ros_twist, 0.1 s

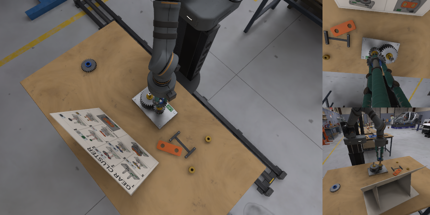R 497 284 177, 0 0 -100, 79 -61 0, 33. Base. Camera 719 495 953, -24 -22 -94, -74 67 3

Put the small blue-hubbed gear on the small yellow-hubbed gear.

twist: {linear: {x: 0.002, y: 0.002, z: -0.040}, angular: {x: 0.00, y: 0.00, z: 0.00}}
gripper: {position: 0.024}
cmd_vel: {linear: {x: 0.000, y: 0.000}, angular: {z: 0.00}}
